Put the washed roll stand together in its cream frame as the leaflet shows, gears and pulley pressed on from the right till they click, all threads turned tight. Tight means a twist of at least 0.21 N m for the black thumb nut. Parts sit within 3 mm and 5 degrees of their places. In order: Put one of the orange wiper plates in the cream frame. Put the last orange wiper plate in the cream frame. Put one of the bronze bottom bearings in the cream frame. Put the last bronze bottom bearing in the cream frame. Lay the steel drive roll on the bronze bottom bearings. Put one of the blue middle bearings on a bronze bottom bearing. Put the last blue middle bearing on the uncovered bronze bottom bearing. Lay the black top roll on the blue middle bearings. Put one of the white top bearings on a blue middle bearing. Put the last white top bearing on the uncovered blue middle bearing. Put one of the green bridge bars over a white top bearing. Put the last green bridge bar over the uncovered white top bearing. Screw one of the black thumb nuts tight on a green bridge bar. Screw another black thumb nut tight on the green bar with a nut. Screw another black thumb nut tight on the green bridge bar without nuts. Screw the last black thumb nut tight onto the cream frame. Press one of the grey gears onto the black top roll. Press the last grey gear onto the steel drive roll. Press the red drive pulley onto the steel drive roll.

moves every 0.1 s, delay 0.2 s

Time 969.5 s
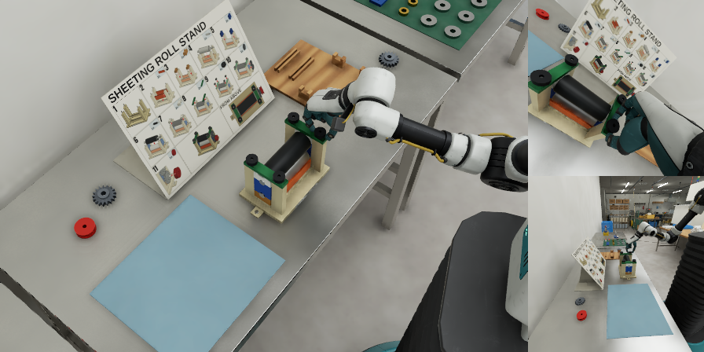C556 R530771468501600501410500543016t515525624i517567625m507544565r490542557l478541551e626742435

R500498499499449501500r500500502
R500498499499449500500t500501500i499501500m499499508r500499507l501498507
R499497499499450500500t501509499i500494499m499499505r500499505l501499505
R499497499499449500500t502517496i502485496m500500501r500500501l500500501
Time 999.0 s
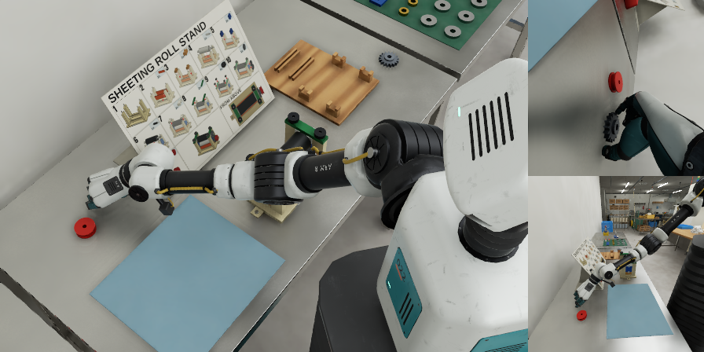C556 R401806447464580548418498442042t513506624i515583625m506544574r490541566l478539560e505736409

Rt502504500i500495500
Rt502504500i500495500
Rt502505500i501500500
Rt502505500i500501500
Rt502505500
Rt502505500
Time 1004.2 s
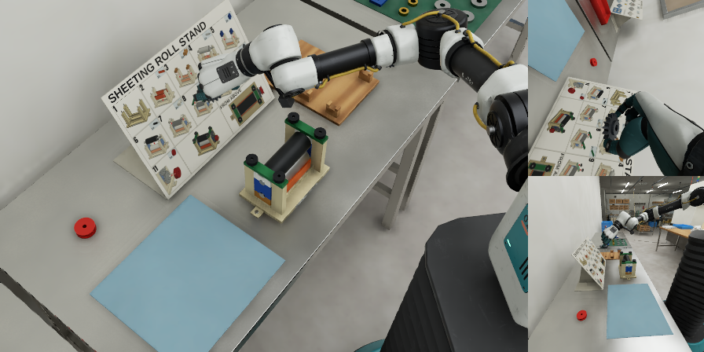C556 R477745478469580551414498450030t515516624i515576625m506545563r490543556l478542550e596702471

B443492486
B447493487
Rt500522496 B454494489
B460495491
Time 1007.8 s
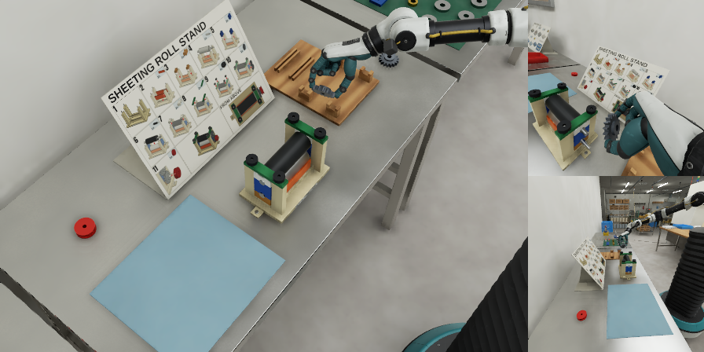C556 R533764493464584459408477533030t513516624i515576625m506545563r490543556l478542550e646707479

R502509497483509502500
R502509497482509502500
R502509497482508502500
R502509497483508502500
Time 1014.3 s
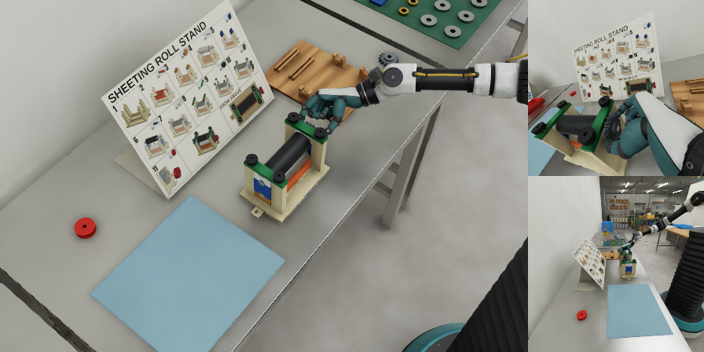C556 R526781478446552434423499563030t512516624i514576625m506545563r490543556l478542550e640728465

R502498501
R503498502
hold
R502498501
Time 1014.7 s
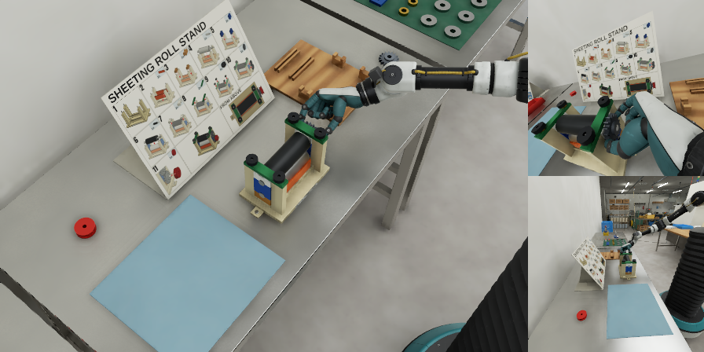C556 R526781478446552434422499563030t513516624i515576625m506545563r490543556l478542550e641728465

hold
hold
R500498499
R499498497t501517497i502484497
R499498497t500506500i500495500
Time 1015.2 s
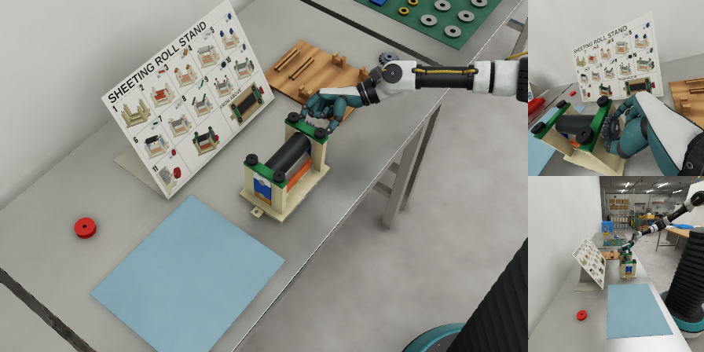C556 R526781479446552434422499563030t514516624i515576625m506545563r490543556l478542550e640728465

Rt500499500i500501500
Rt501497500i500503500
Rt501496500i500505500
Rt501490500i500511500m500499505r500498503l501498504
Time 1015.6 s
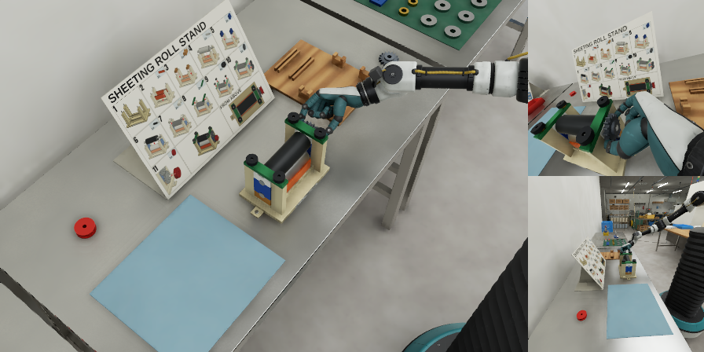C556 R526781479445552434423499563033t513514624i515578625m506545563r490543556l478542550e640728465

Rt501491500m500500506r500499503l500499503
Rt501496500i500505500m500500506r500498506l501498505
R501497499m500500506r500499503
R506493505i500499500m500499505l500500502
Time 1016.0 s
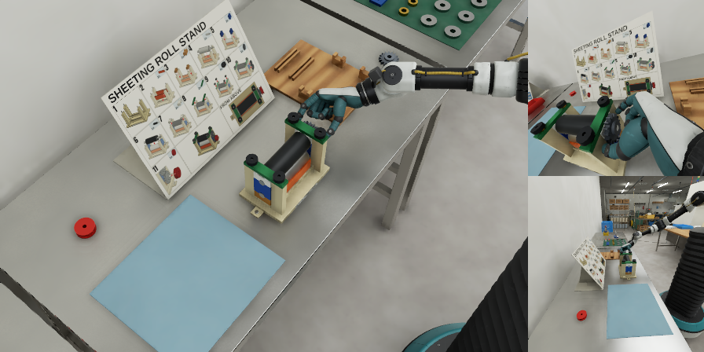C556 R526781478445552434423499563047t514505624i515588625m506544568r490542559l478540553e640728465

R511488511r500500502l500500502
R514481516
R514475516m500500501r500500502
R512474512r500500502l501500502
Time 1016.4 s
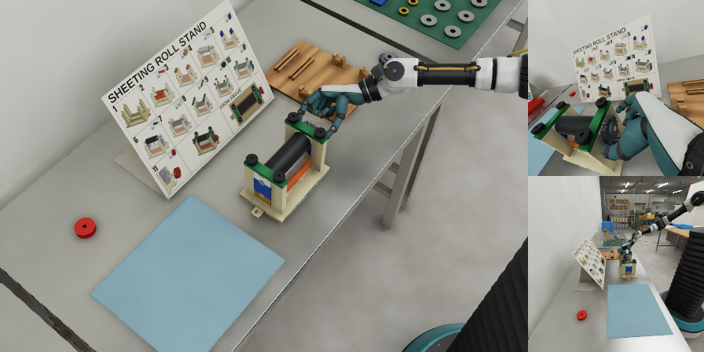C556 R528779482445552434423499563045t515505624i515588625m506544574r490541563l478540557e643723470

R508479508r500500502
R504487503
R501494500r500499501l500500501
hold
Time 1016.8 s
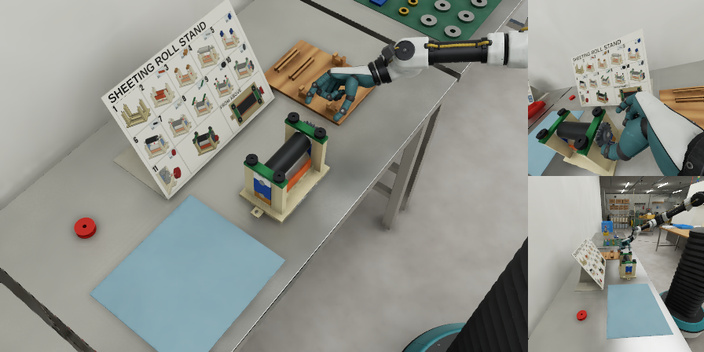C556 R533771487445552434423499563045t515505624i515588625m506544574r490541565l479539559e647714476

hold
hold
hold
B505500494
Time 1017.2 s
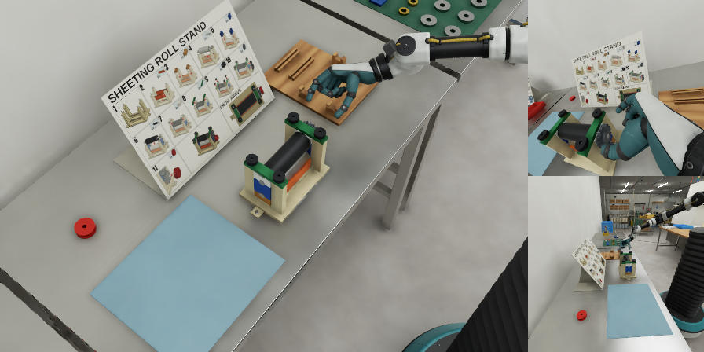C556 R533770487445552434423499563045t515505624i515588625m506544574r490540566l478539560e647714476

B514499484
B524499473
B532498464
B539497456
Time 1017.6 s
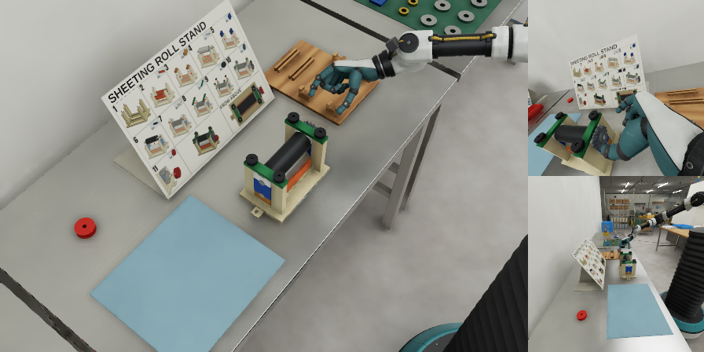C556 R534770493442552437425498567045t515505624i515588625m506544574r490540566l478539560e646714476

B543497450
B545497448
B545496448
B543496450
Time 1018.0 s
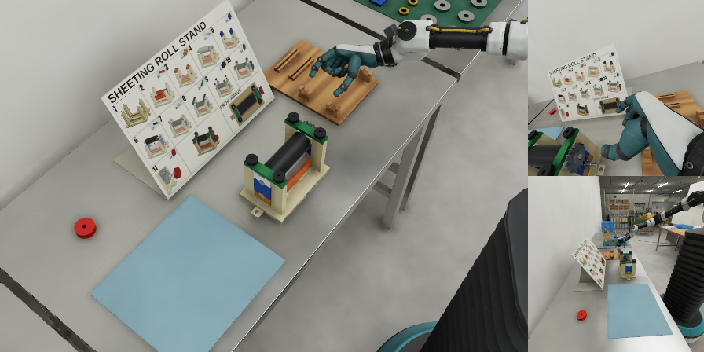C556 R535770510434552446436499577045t515505624i515588625m506544574r490540566l478539560e645714478

B539497454
B533498462
B525498471
B515499483
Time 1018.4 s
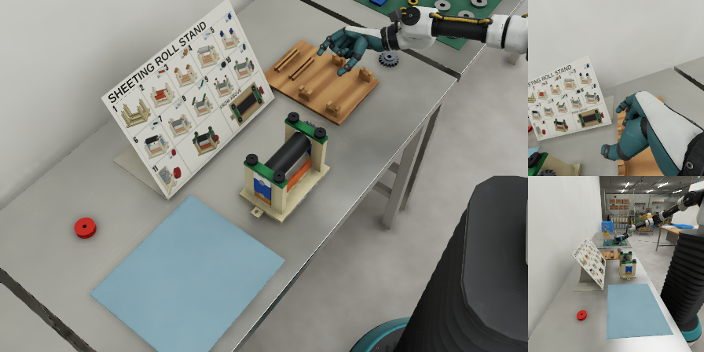C556 R540771527427552455447499585045t515505624i515588625m506544574r490540566l478539560e645714479

hold
hold
hold
hold
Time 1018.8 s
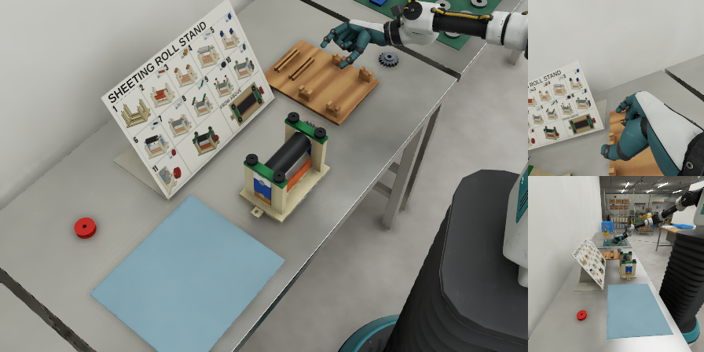C556 R542770530426552457450499586045t515505624i515588625m506544574r490540566l478539560e645713480

hold
R498499500500500499500t500499500i500501500
R502500502503500496500
R508500504506499492500
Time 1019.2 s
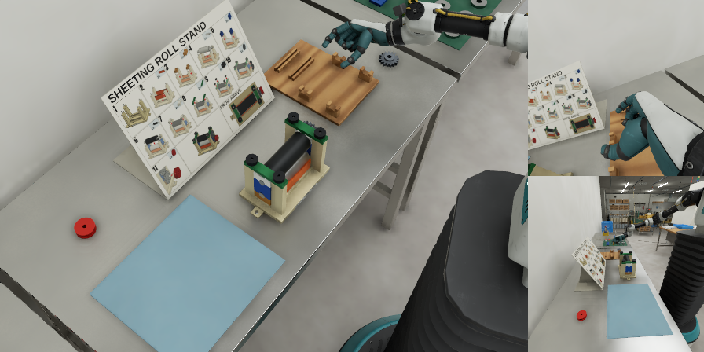C556 R542770530426552458450499586045t515505624i515588625m506544574r490540566l478539560e645714480

R513501507509498488500i500501500
R515500510511498486500
R516501511512499484500
R516502510512499484500
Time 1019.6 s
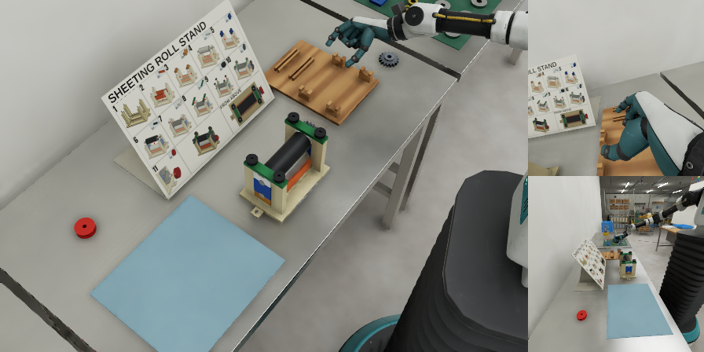C556 R547772534435567463447497585047t515505624i515589625m506544574r490540566l478539560e647711480

R516502510512498483500
R516502510512498484500
R516502511512498484500
R517504510512498484500
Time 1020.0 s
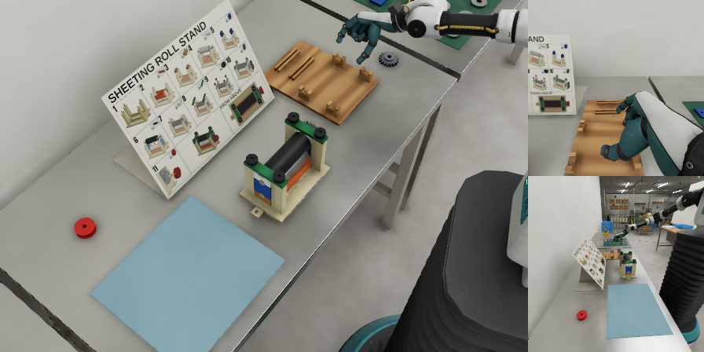C556 R554774539453585474444495583047t515505624i515589625m506544574r490540566l478539560e649709481

R516504510512498483500
R516504509512499483500
R516503510513499484500
R516503510513498484500
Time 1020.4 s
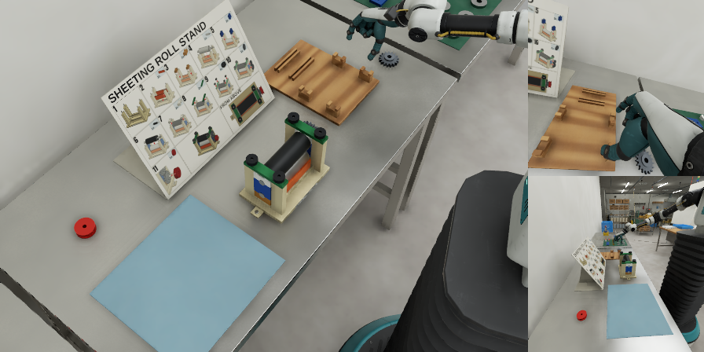C556 R562777545475596489441494581047t515505624i515589625m506544574r490540566l478539560e649711480

R516504510512498484500
R516505510512498483500
R517505510512498483500
R516505510512498484500
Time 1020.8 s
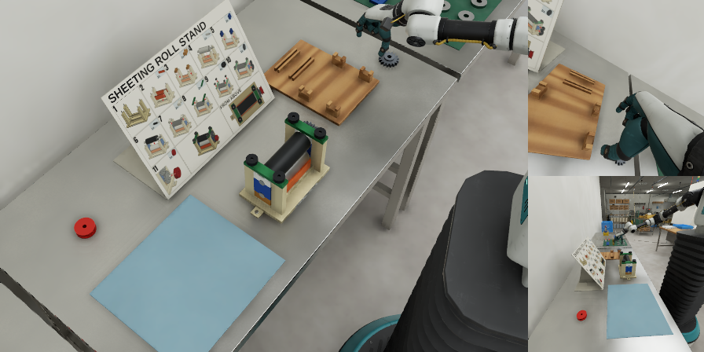C556 R569779550496600506437493578047t515505624i515589625m506544574r490540566l478539560e648715478

R516505510512498484500
R516506510512498483500
R516506510512498483500
R516506510512498484500
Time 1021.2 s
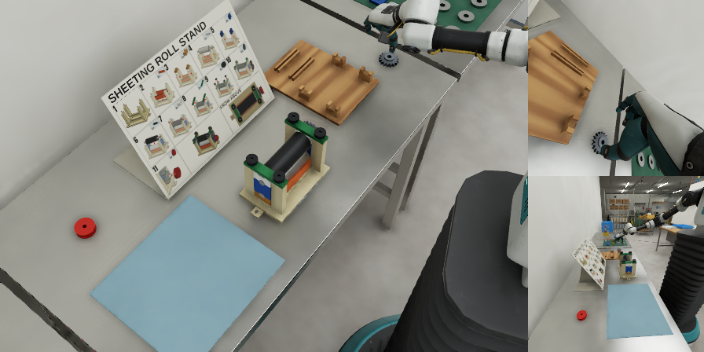C556 R576782556518596522434495575047t515505624i515589625m506544574r490540566l478539560e645721475

R516507510512498484500
R515508509511498485500
R512513507509499489500
R507516504506499493500
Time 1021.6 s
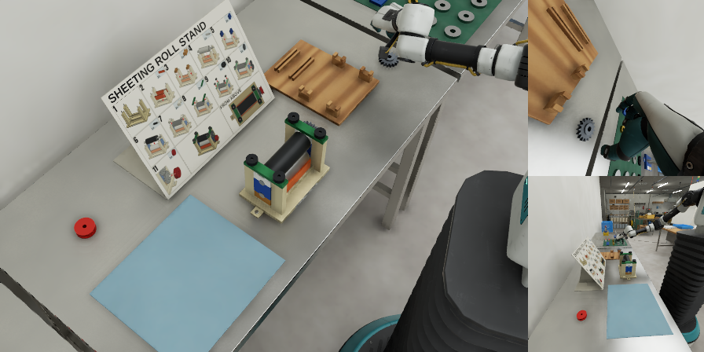C556 R584785561537585538431498572047t515505624i515589625m506544574r490540566l478539560e640728471

R503511501503500496500
hold
R500498499
hold
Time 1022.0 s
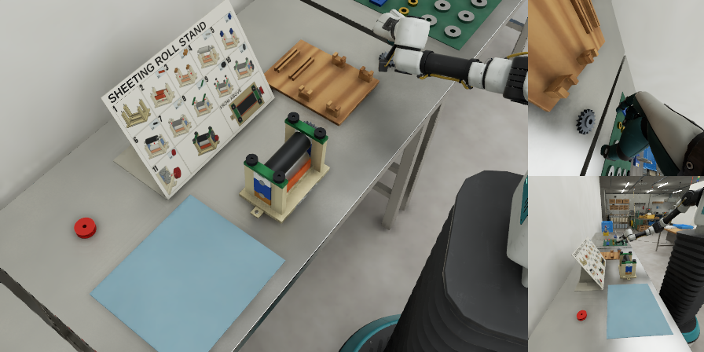C556 R586789563543580543431499572047t515505624i515589625m506544574r490540566l478539560e636732468

hold
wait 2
R498511499
R496523498501500501500
R496533498
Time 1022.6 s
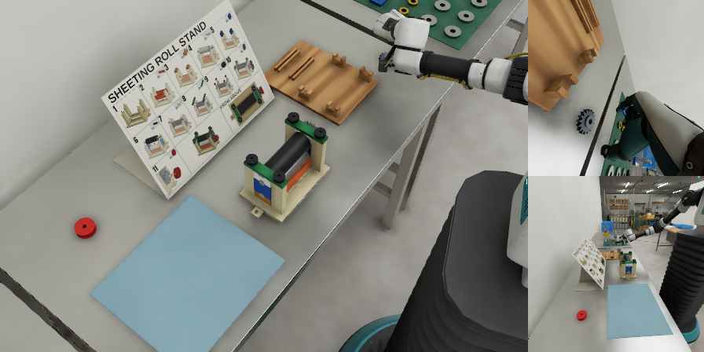C556 R586791563543580543431498572047t515505624i515589625m506544574r490540566l478539560e635732467

R497532498
R499527498
R500519498
R501509499
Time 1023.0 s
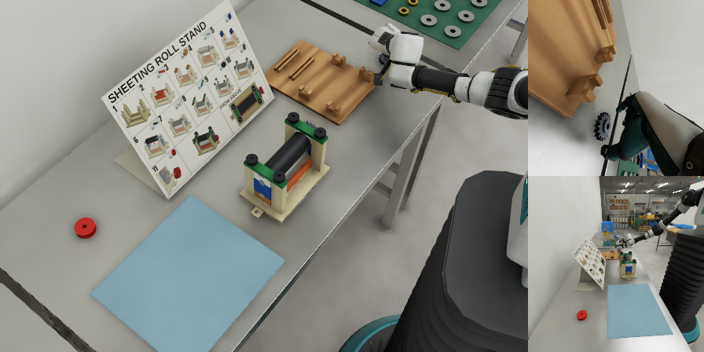C556 R584804562542580543431498572047t515505624i515589625m506544574r490540566l478539560e625737463

R500502498
hold
Rt503505500i500495500
hold
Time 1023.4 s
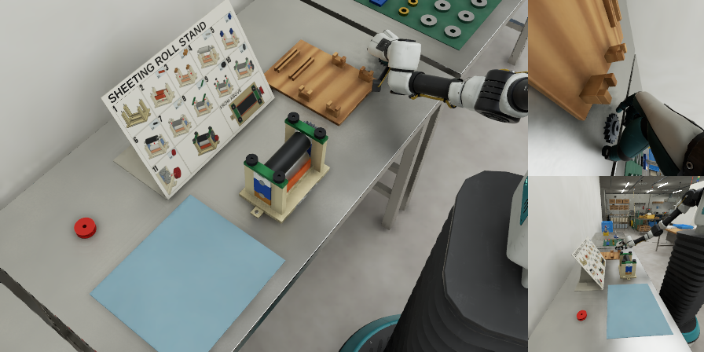C556 R584806562542580543431498572047t512504624i515589625m506544574r490540566l478539560e622737463

Rt503506500i500495500
Ri500495500
Rt503506501i500495500
Ri500495500
Rt503505501i500495500
